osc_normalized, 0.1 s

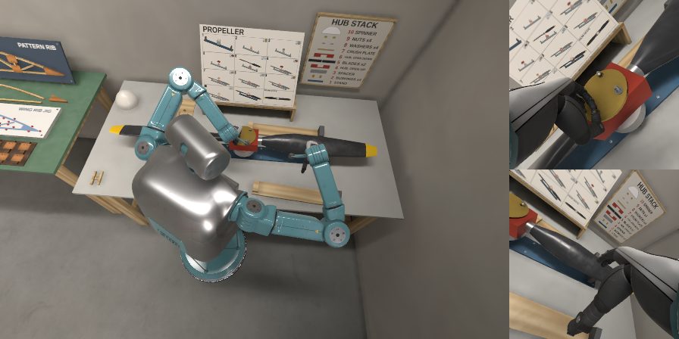R 450 -289 293, 0 0 -100, 97 26 0, 96, tips 15 -22 118, 21 115 118, 4 117 120. L 424 70 169, 0 1 -100, -92 -40 0, 1, tips 17 -35 106, 20 -57 108, 6 -43 67. Base. Camera -155 -367 1199, 42 23 -88, 55 -84 4

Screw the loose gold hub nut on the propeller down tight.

[0.000, 0.000, 0.000, 0.000, 0.000, 0.000, -1.00, 0.000, 0.000, 0.000, 0.000, 0.000, 0.000, 0.000, 0.000, 0.000, 0.001, -0.001, -0.003, 0.003, 0.000, -0.335, 1.00, 0.000, 0.000, 0.000, 0.000, 0.000, 0.000, 0.000, 0.000, -0.009, 0.000, 0.000, 0.000]
